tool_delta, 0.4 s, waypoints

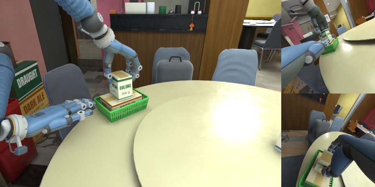R -106 321 844, -7 99 11, 79 -1 61, 79, tips 26 20 198, 37 126 200, 7 125 199, -22 123 193. L -283 498 593, 29 89 34, -38 43 -82, 46, tips 92 -165 119, 47 -229 154, 8 -245 162, -31 -231 155. Camera 515, 0 44 90, 100 0 0

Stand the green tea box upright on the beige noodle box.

R500499503500500500515t500495500i500509500m500510500r500512500 L501500500500500500499t499500500i500500501m500500500r500500500
